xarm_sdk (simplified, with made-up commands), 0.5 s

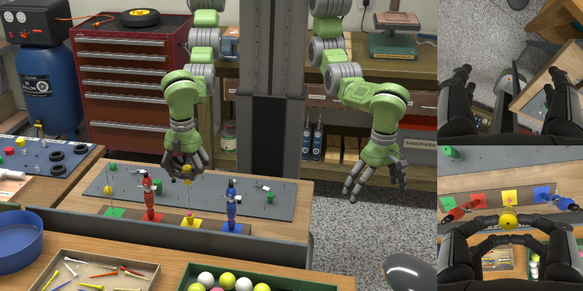R 631 -123 196, 0 0 -100, 6 100 0, 22, tips 18 -21 131, 18 17 131, -18 6 127, -18 -7 127. L 538 366 162, 0 0 -100, 53 -85 -1, 126, tips 18 74 147, 18 -74 147, -18 -74 147, -18 74 147. Base. Camera 1589 222 871, -84 -22 -50, -24 97 -2
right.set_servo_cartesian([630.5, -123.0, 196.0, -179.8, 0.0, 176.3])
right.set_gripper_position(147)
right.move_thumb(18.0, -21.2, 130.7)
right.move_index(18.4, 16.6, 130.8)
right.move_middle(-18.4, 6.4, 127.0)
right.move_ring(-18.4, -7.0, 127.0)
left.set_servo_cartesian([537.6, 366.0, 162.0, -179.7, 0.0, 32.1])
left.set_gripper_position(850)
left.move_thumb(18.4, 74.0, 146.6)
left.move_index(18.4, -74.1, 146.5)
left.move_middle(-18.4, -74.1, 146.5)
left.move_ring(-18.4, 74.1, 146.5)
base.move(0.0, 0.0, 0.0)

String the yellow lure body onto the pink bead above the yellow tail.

right.set_servo_cartesian([631.0, -123.8, 116.3, -179.8, 0.0, 176.3])
right.set_gripper_position(46)
right.move_thumb(18.1, -14.1, 127.6)
right.move_index(18.4, 5.3, 125.5)
right.move_middle(-18.4, 4.2, 126.4)
right.move_ring(-18.4, -5.3, 126.3)
left.set_servo_cartesian([537.7, 366.0, 162.0, -179.7, 0.0, 32.1])
